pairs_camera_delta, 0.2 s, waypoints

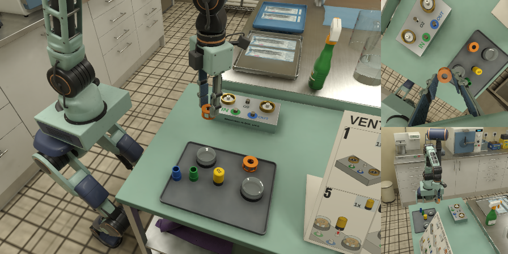R 50 -60 696, 3 73 69, 52 58 -63, 39. Base. Camera 1452, -3 -72 -69

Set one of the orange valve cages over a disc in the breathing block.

position x=+26 y=-29 z=+46 rotation rx=+0.3 ry=+2.5 rz=+1.7 grip=-3 | base forward=+0 left=+0 turn_left=+0.0
